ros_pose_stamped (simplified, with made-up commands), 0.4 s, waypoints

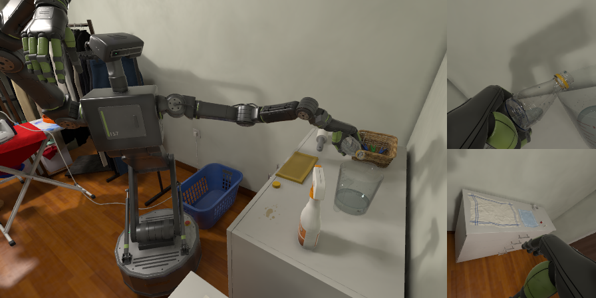R 427 9 467, 0 0 -100, 100 0 0, 96, tips 15 -12 123, 21 106 124, 4 106 125, -13 107 122, -28 104 102. L 404 836 134, 25 26 -93, -25 -91 -32, 15, tips 16 -31 121, 20 -65 124, 3 -58 124, -12 -63 121, -28 -86 110. Camera 1033 276 562, -86 13 -49, 17 99 -3
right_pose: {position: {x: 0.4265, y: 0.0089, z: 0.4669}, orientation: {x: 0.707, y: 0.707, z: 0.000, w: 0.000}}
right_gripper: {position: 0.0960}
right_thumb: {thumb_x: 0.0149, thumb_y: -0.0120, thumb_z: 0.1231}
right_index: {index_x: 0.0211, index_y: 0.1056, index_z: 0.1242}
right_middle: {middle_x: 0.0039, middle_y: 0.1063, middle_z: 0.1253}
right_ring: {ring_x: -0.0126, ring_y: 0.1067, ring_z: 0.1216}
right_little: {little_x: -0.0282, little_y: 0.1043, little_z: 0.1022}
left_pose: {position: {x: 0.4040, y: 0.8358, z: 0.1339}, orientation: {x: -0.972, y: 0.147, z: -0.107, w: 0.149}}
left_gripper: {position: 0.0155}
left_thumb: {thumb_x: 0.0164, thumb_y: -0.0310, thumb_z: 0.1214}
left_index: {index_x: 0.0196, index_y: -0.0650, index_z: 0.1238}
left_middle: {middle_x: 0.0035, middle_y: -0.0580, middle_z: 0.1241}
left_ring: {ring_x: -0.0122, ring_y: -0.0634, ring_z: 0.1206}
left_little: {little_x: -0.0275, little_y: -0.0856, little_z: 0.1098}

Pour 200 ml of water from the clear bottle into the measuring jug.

left_pose: {position: {x: 0.4095, y: 0.8333, z: 0.1312}, orientation: {x: -0.965, y: 0.142, z: -0.176, w: 0.137}}
left_gripper: {position: 0.0009}
left_thumb: {thumb_x: 0.0197, thumb_y: -0.0617, thumb_z: 0.1088}
left_index: {index_x: 0.0197, index_y: -0.0449, index_z: 0.1175}
left_middle: {middle_x: 0.0042, middle_y: -0.0490, middle_z: 0.1199}
left_ring: {ring_x: -0.0119, ring_y: -0.0605, ring_z: 0.1196}
left_little: {little_x: -0.0276, little_y: -0.0856, little_z: 0.1098}
